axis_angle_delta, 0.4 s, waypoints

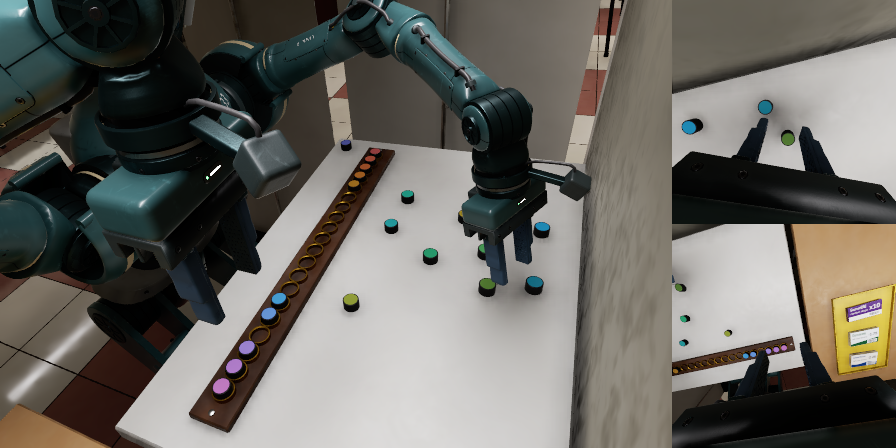R 400 -311 280, 0 0 -100, 0 -100 0, 44. L 592 -6 61, 20 -9 -98, -45 -89 -1, 44. Base. Camera 607 -492 532, -38 67 -63, 91 40 -12

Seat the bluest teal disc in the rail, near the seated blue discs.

right position: 0.0 0.0 0.0
left position: 3.6 1.9 -2.0; rotation: -0.16 -0.15 0.97 12.1
base: 0.0 0.0 0.0
